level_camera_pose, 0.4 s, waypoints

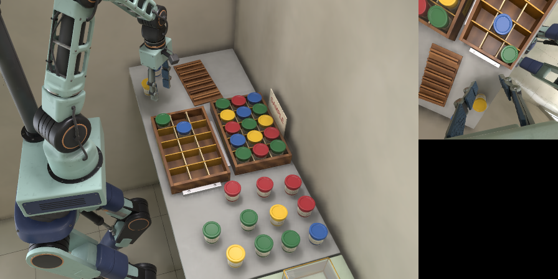R -162 1027 1125, 1 100 -1, -48 -1 -88, 61. Base. Camera 1130, 0 75 66, 100 0 0
R459757531501600499452499412061 B500500500

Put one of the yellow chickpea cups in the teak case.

R446761553500600500452500412061
